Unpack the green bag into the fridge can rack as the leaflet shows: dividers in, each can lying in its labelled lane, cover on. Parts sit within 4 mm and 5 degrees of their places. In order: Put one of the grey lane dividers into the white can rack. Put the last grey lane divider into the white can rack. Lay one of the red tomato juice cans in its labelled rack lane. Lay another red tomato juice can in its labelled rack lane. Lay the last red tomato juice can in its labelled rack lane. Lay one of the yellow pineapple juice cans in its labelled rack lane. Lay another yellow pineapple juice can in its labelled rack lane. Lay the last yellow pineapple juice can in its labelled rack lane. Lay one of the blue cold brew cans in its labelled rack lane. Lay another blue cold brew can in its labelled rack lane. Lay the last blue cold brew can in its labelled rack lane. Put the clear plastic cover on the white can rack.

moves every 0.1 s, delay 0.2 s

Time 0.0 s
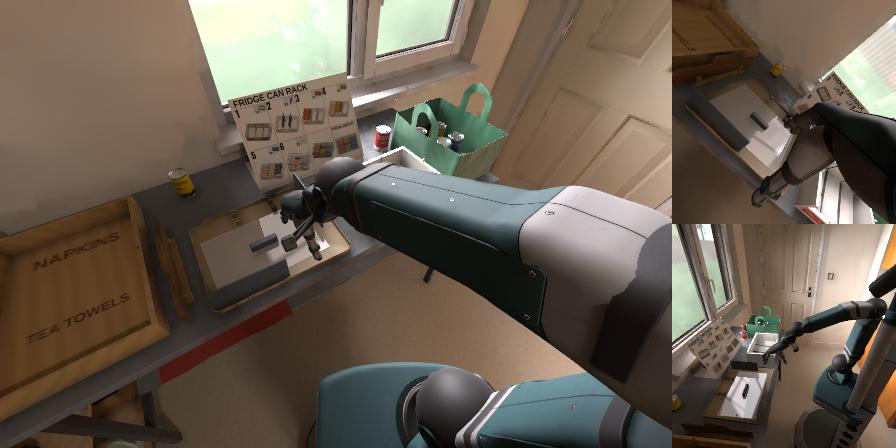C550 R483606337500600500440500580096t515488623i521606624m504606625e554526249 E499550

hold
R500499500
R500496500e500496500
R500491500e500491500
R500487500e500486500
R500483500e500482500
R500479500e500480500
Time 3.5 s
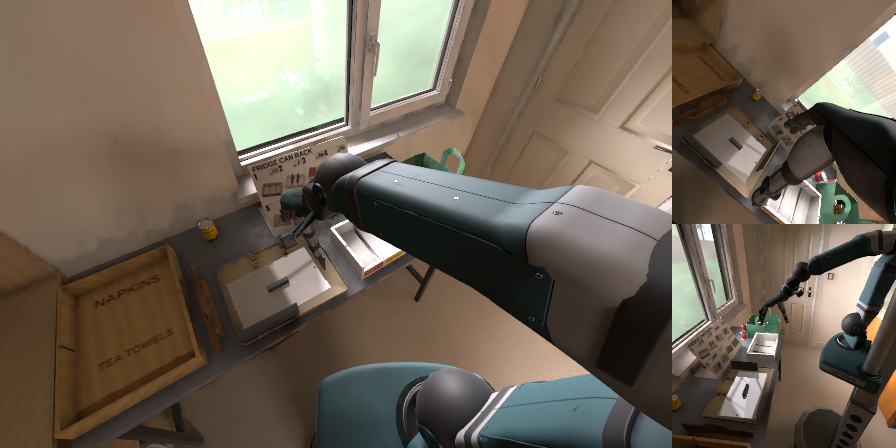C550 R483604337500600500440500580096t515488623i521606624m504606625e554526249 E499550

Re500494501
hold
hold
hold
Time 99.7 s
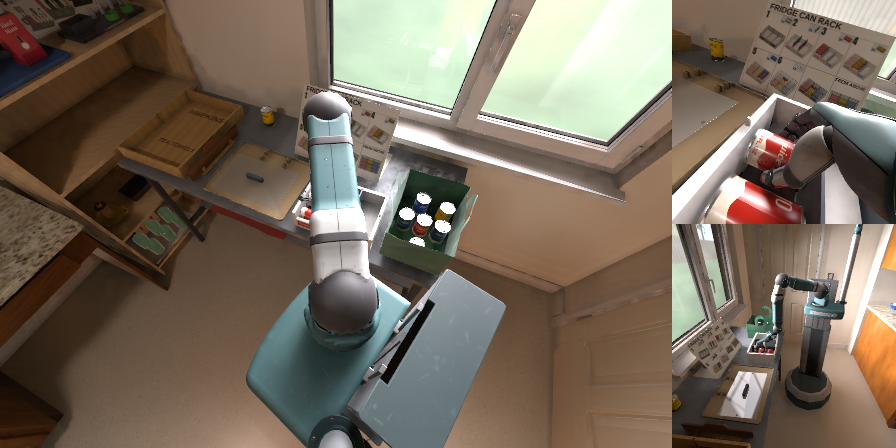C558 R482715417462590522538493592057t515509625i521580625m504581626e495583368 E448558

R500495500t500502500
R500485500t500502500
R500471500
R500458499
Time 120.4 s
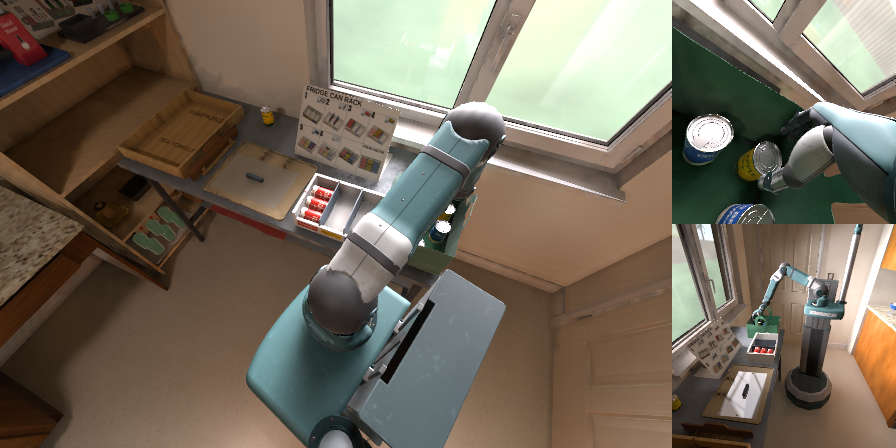C558 R604699404500600500566500575070t515504625i521589625m504589625e555572345 E448558

R500523500t500511500i500488500m500488500
R500514500t500510500i500488500m500488500
R500505500t500510500i500490500m500488500
Rt500497500i500501500m500498500
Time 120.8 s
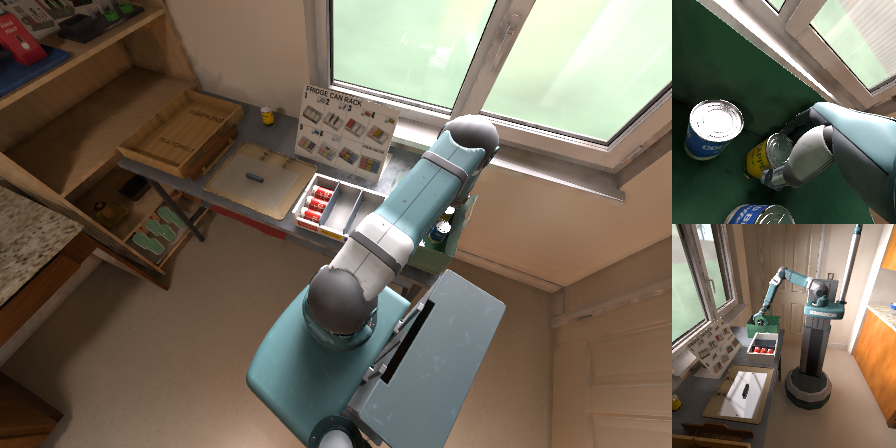C558 R604709404500600500566500575053t515512625i521580626m504581626e557580347 E448558

Rt501514498i500491499m500496499
R499499499t502529493i499481496m501492497
R499491500t503540488i499474493m501488496
R500479500m501487496
R501464500t503539488i499472492m501484496
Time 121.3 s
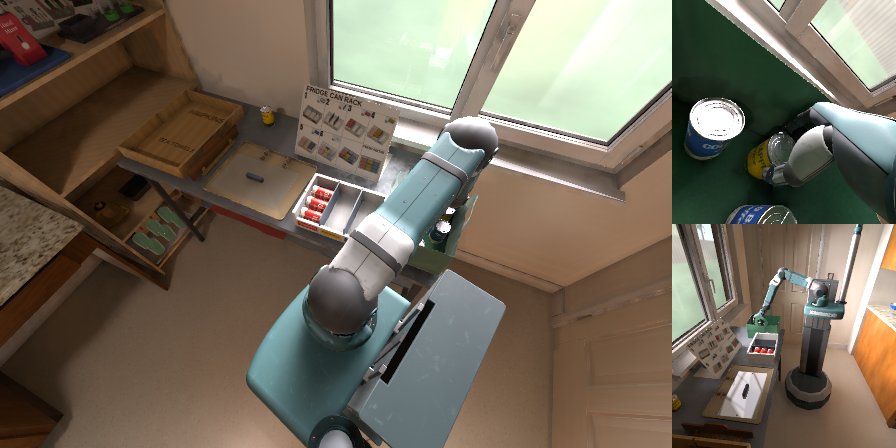C558 R603710404500600500566500575047t515515625i521577626m504577626e558581347 E448558

R500453500
R500447500t503537489i499473493m500485496
R500446500t503534490i499476494m500486496
R500445500t502530492i499478495m500488497
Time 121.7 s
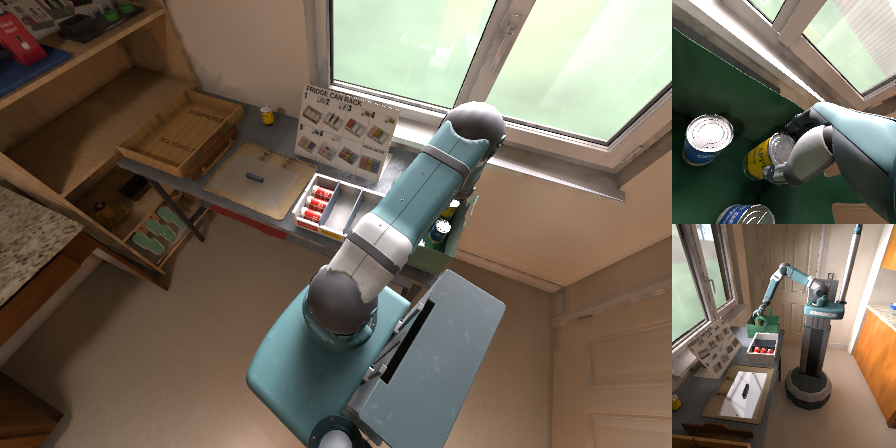C558 R603696404500600500566500575046t515516625i521576626m504576626e555570344 E448558

R499446501t502527493i500480495m501489497
R493449506500499500500t502526494i500482496m501490497
R485454512500497501500t501525495i499483497
R474464521499495501500m501491498
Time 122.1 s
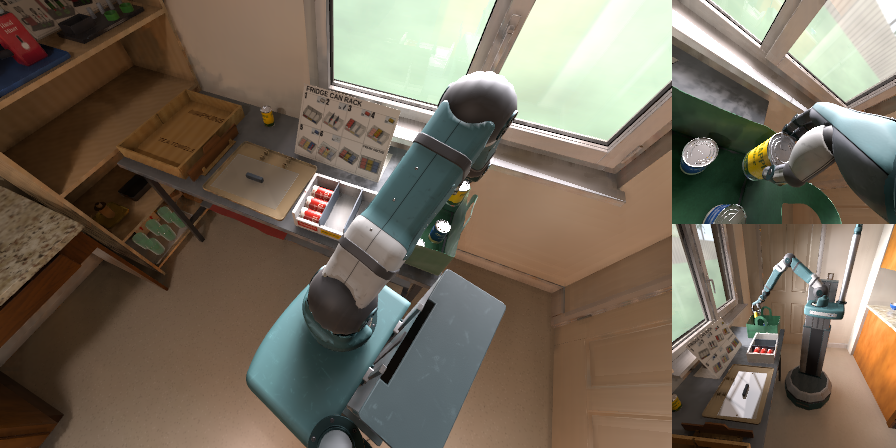C558 R603673404500600500566500575046t515515624i521576626m503576626e548554336 E448558

R465476529499493502500t502526494i499482496
R460483533499492502500
R459485533499491501500t502529493i499481495m500490497
R457489532500491501500t503532492i499479495m500488497
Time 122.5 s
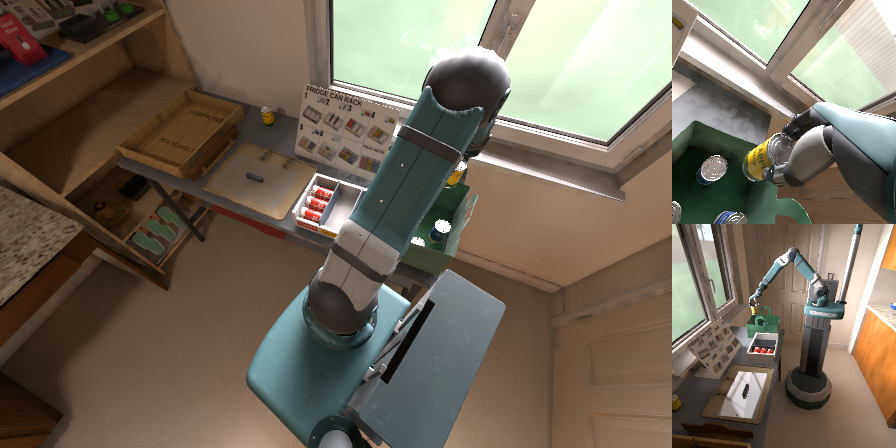C558 R593657412499600500561501579047t515515624i521576626m504576626e539546334 E448558

R455493532500491501500t503534491i499478494
R454501530500491501500
R453509526500491500500
R453516519501490500500
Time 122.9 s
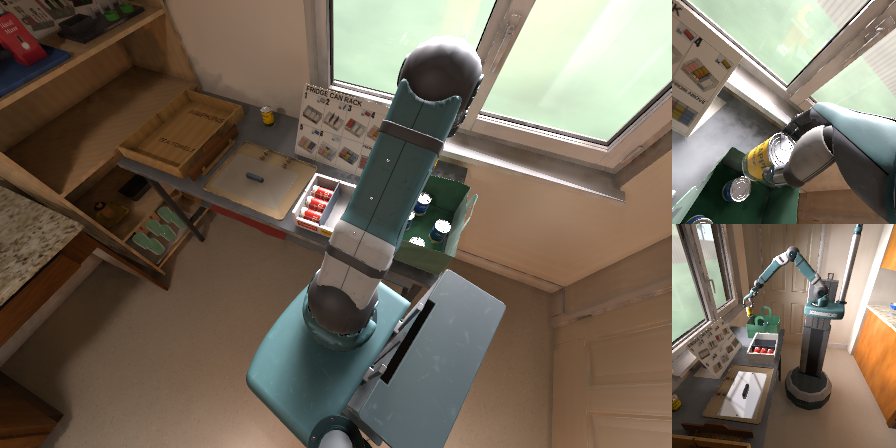C558 R575653425498600498550503587046t515515624i521576626m504576626e532545338 E448558

R452522511501490499500t503532492i499479495
R453528504501491499500t503531493i499480495m501489497
R457529500501492499500t502530493
R466525497501493499500t502529493i499481495m501490497
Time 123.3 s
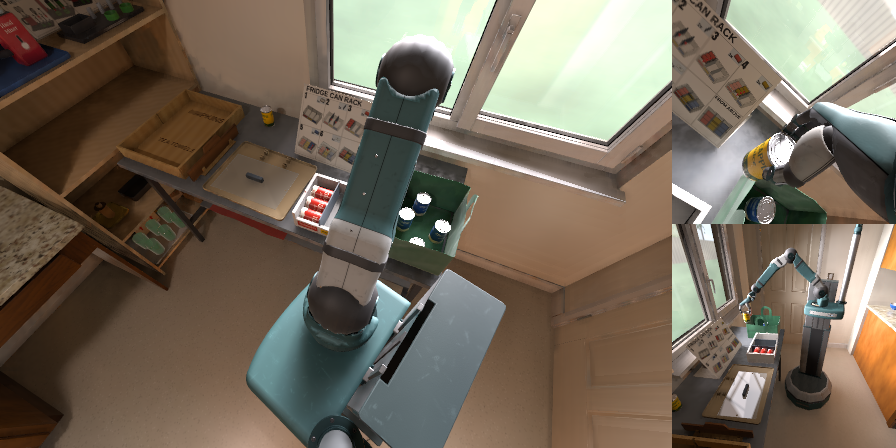C558 R555659433499600498537502593046t515515624i522575626m504576626e526548344 E448558

R475518497501495499500t502528494i499482496
R486509498
hold
hold
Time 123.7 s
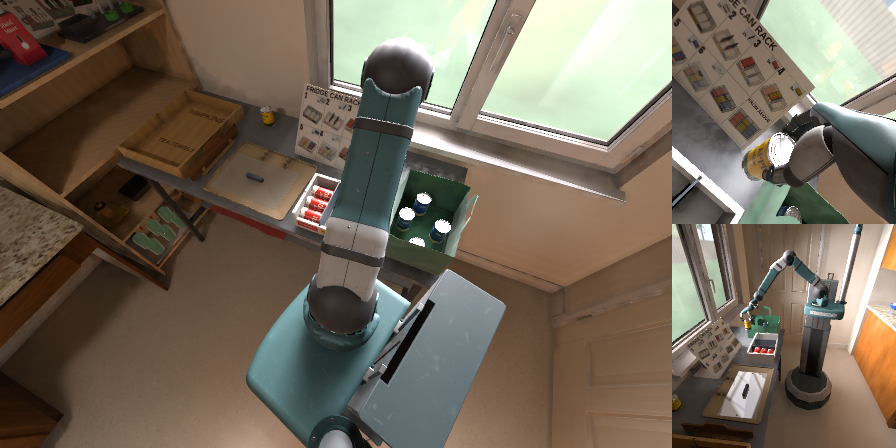C558 R541670432500600500527500596046t515514624i522575625m504576626e521551348 E448558

hold
B502500500
Rt502530493 B508500502
B517500505
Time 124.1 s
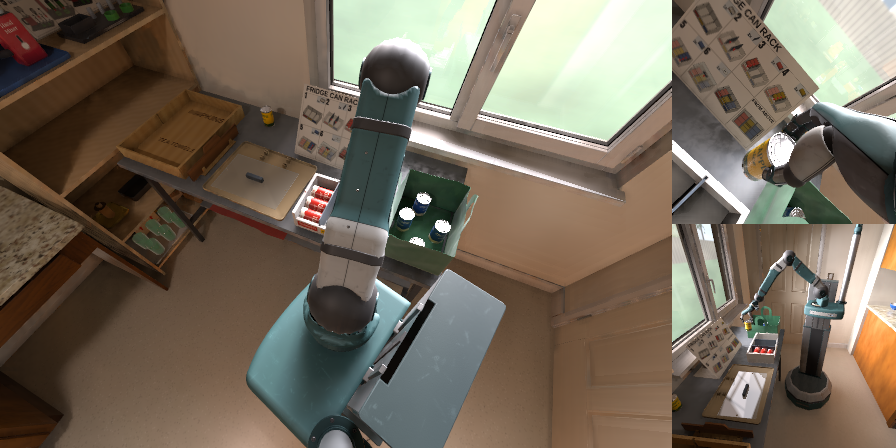C558 R540671432500600500526500596046t515514624i522575626m504576626e521551348 E448558

B527500508
Rt503530493i499481495 B536500511
B544501513
B551501515
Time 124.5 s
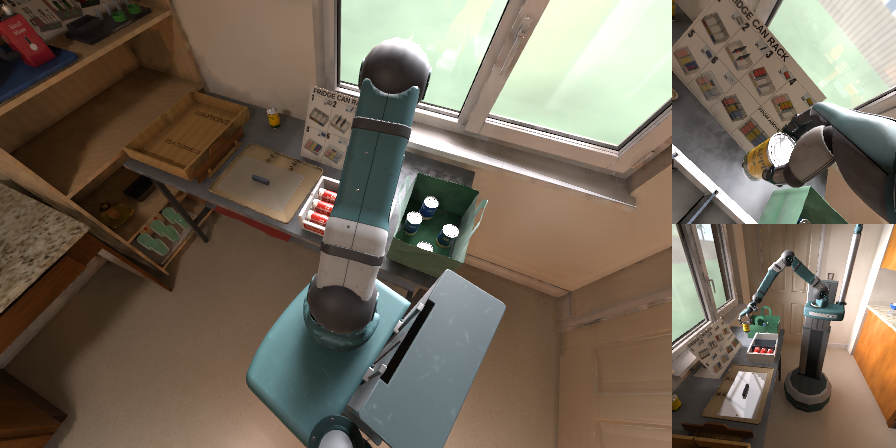C558 R540671432500600500526500596046t515514624i522575626m504576626e522551347 E448558

B557501515
B562501516
Rt503532492i498480495m500489497 B566501517
B568501518
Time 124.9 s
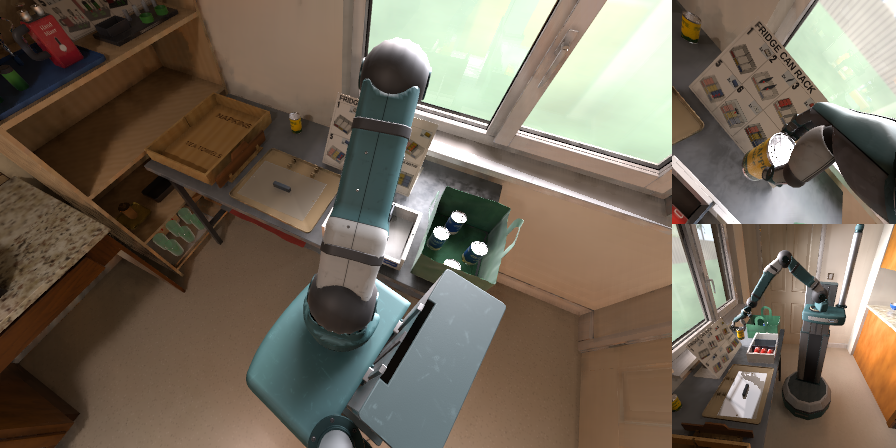C558 R540671432500600500526500596046t516514624i522575625m504575625e524551347 E448558

B570501519
B570501519
Rt502531493 B569501518
B567501518
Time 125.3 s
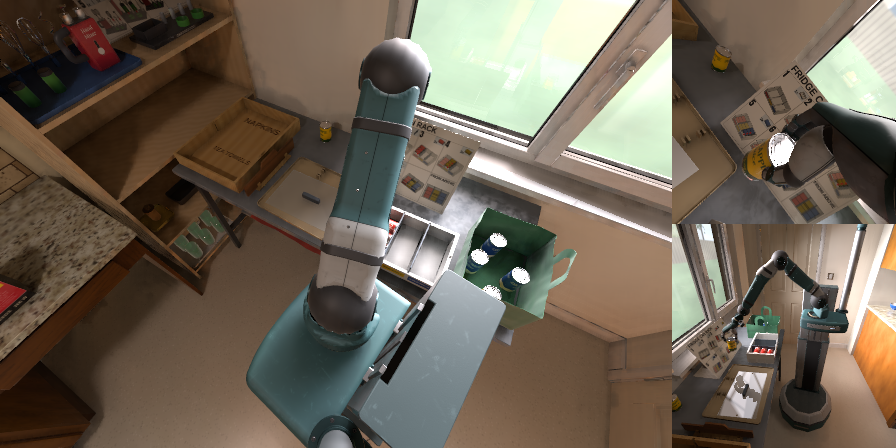C558 R540671432500600500526500596046t516514624i521575625m504575625e524551346 E448558

B563501517
B558501515
B552501514
B545501512
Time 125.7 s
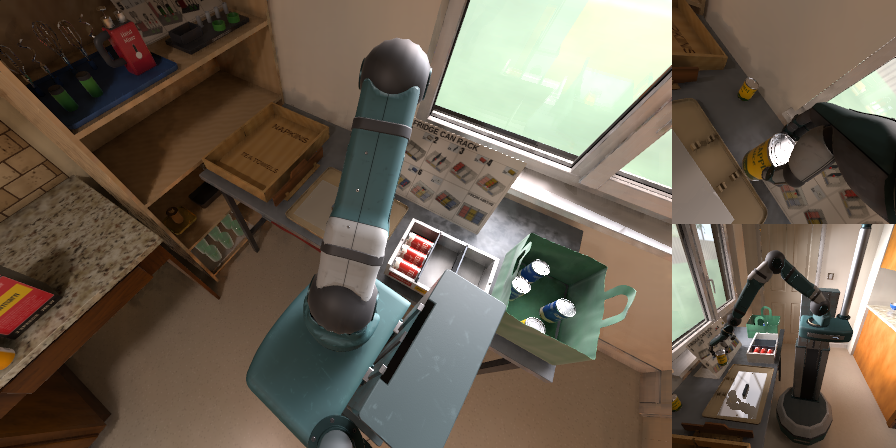C558 R540671432500600500526500596046t516514624i521575625m503575625e524551346 E448558

B537501509
B529500506
B520500504
B511500503
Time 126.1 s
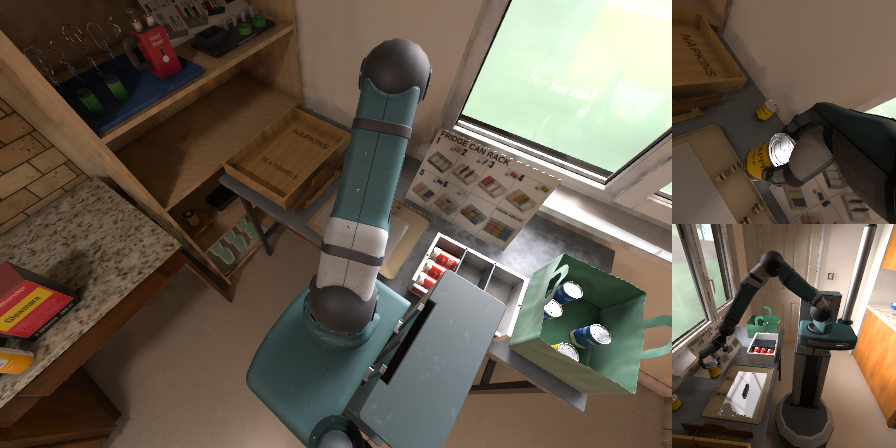C558 R540671432500600500526500596046t516514624i521575625m503575625e523551347 E448558

Rt501531493m501490497 B503500498
B499500486
B499500472
B500500457
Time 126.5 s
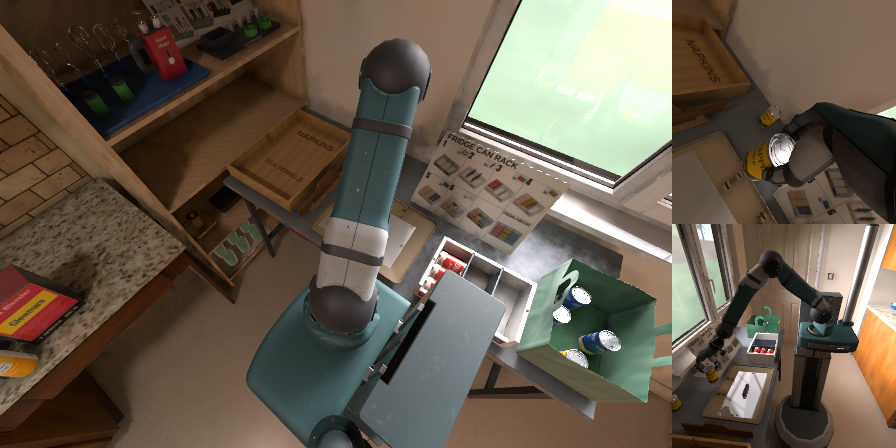C558 R540671432500600500526500596046t516514624i521575625m504575625e521551348 E448558

R500499501 B500500445
R501499500 B500500435
B500500430
B500500427
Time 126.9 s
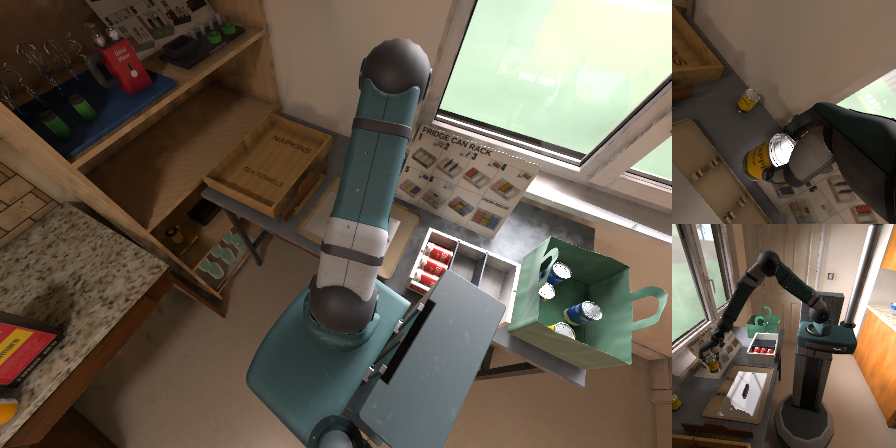C558 R540671432500600500526500596046t515514624i521575625m504575625e519551348 E448558

B500500427
B500500430
B500500437
B500500446
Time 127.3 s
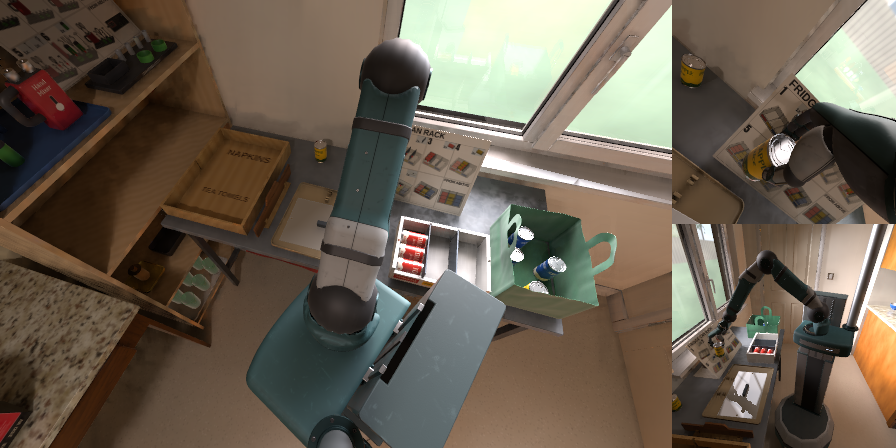C558 R540671432500600500527500596046t515514624i521575625m504575625e519551348 E448558

B500500458
B500500472
R499499500 B500500487
hold
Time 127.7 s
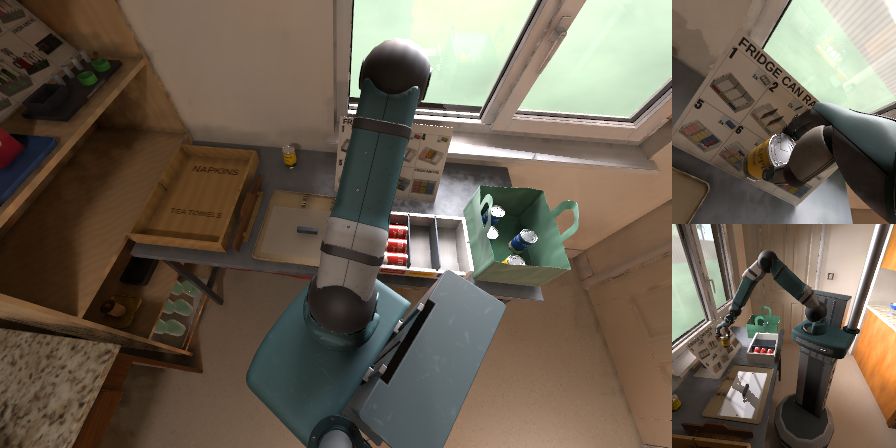C558 R540671432500600500527500596046t515514624i521575625m504575625e520551348 E448558

hold
hold
hold
R492503494500499500500
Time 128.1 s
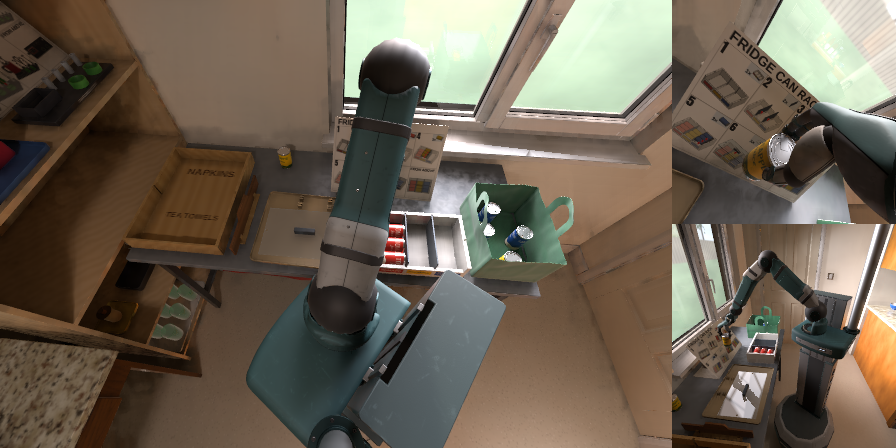C558 R540671432500600500526500596046t515514624i521575625m504575625e521551348 E448558

R483507486500498500500
R474511478500496500500
R468514473500495500500
R464517470500494500500
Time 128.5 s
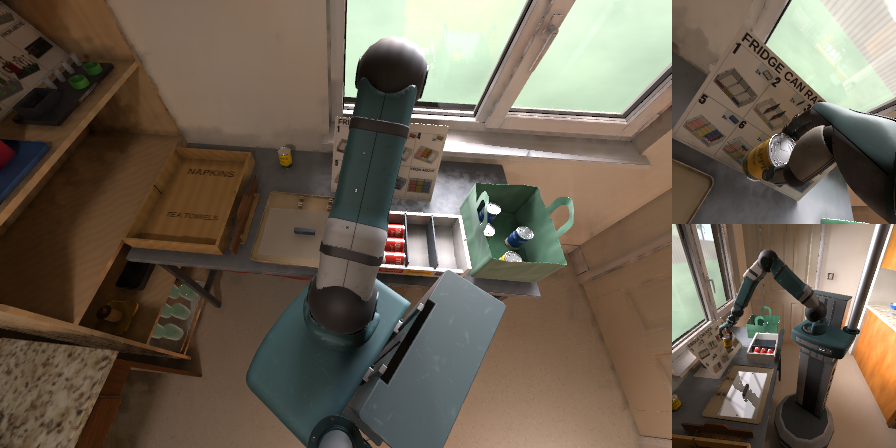C558 R535673428500600500524500597046t515514624i521575625m504575625e519550348 E448558

R463518469500494500500
R462519469499493500500
R463520470499493500500
R464524471500493500500
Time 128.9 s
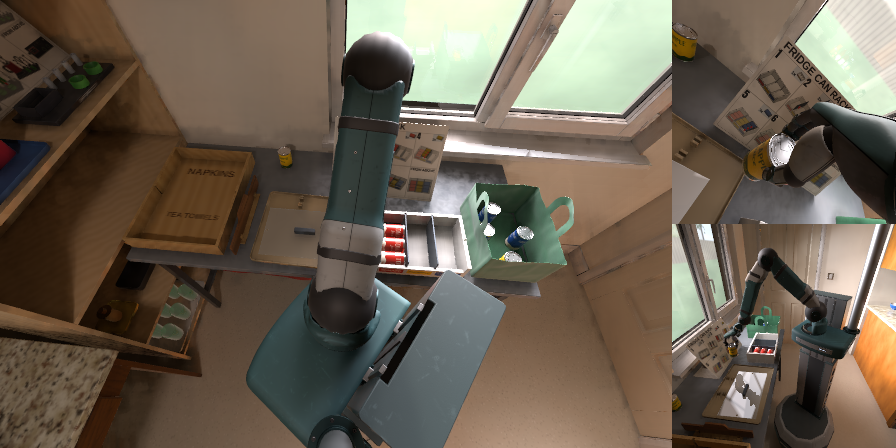C558 R521681415500600500515499599046t515514624i521575625m504575625e514549348 E448558

R465527473500493500500
R466530474500493500500
R469532476499493501500
R479531484
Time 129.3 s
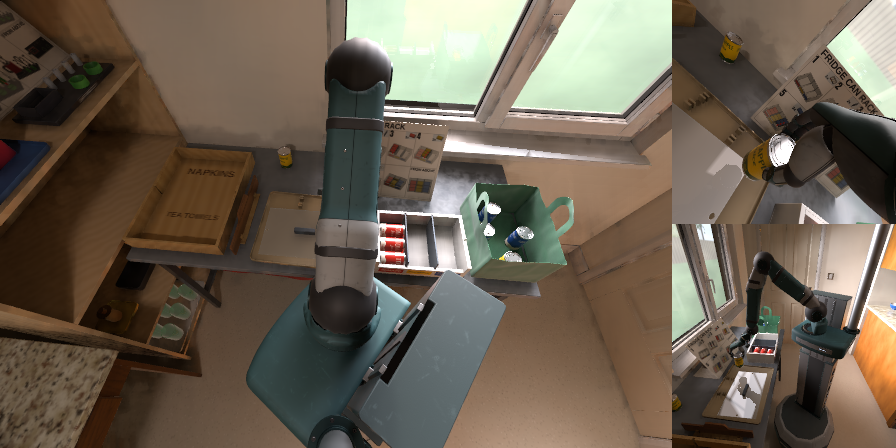C558 R506692403501600500504500600046t515514624i521575625m504575625e508552352 E448558

R490528493500498500500
R496522498
R498514499
R499506500
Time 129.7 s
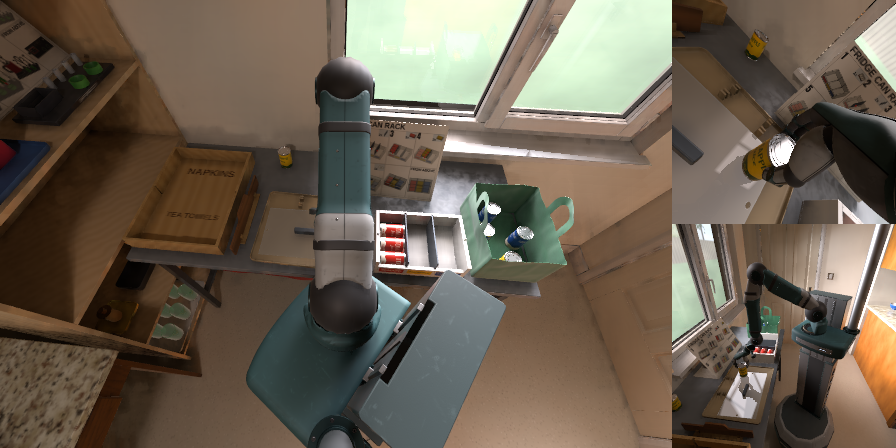C558 R499705397500600500499500600046t515514624i521575625m504575625e503563359 E448558

R500501500500500500500
hold
Rt501531493
R500500500t500524496i500485497m501492498
Rt500508499i500495499m500497499
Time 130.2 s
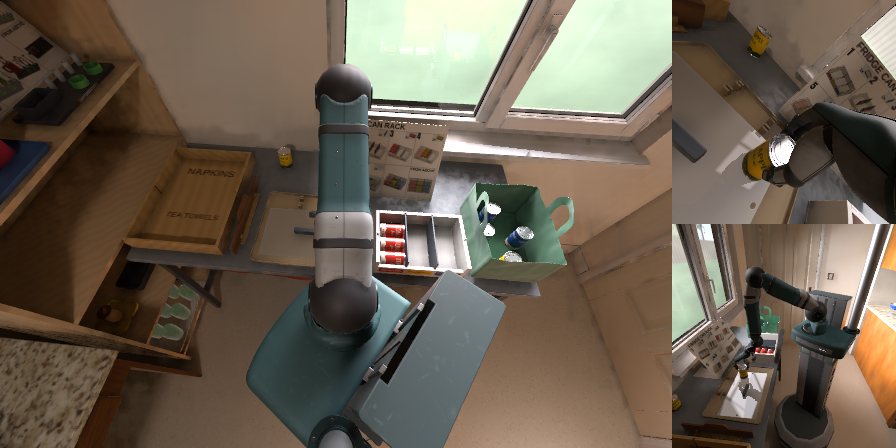C558 R499707397500600500499500600046t515514624i521575625m504575625e503567362 E448558

Rt501499500i500501500m500501500
Rt501497500i499504500m500503500
Rt501496500i499505500m500505500
Rt500493500i500510500m500510500
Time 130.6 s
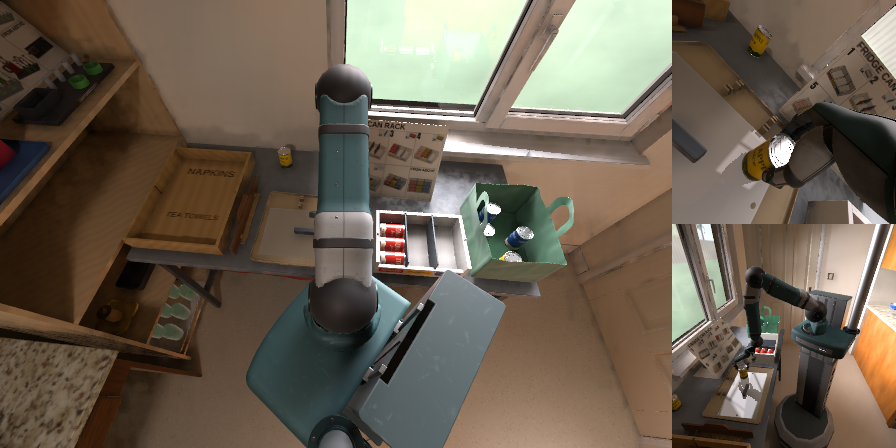C558 R499708397500600500499500600050t515512624i521577625m504577626e503567362 E448558

Rt500495500i500507500m500508500
Rt500498500i501504500m500504500
R500500499501501501500t500496500i500506500m500506500
R501500499503505504500t500495500i500507500m500507500
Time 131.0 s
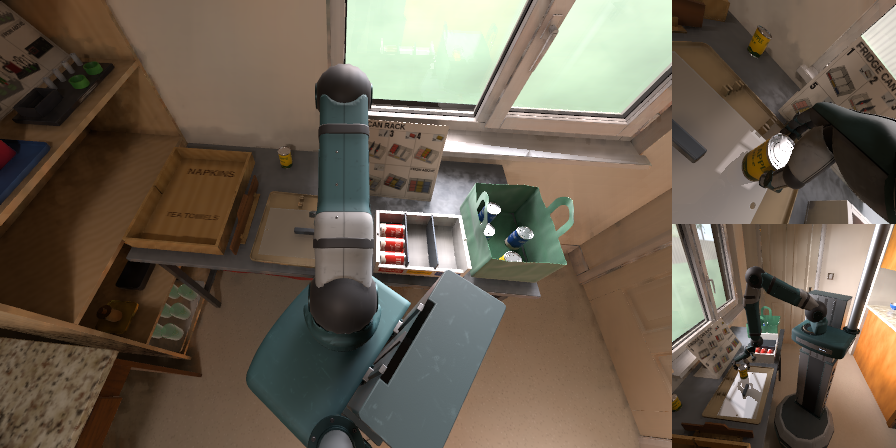C558 R499707397500600500499500600064t515506625i521586625m504586626e503567362 E448558

R502501498505511508500
R503503497508515511500
R504504497511518514500
R504504496511519516500
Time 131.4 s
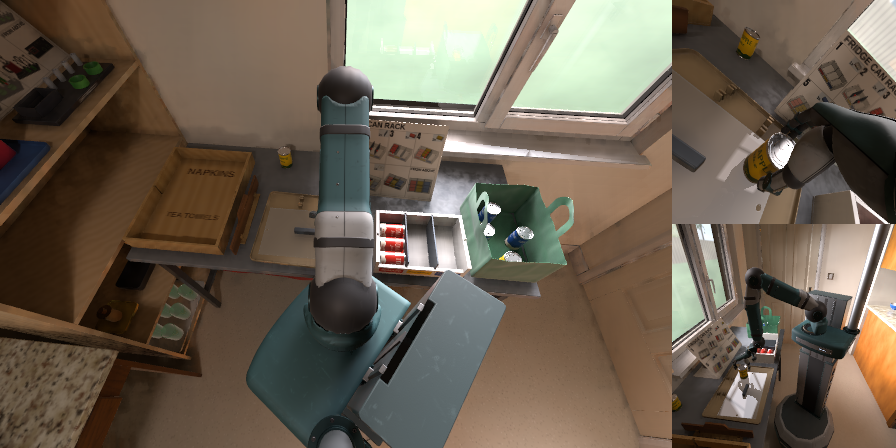C558 R499708397492600506510495599075t515502625i521592625m504592626e504568362 E448558

R503505496511518517500
R503506496512517517500
R503507496512517518500
R503508497512516519500
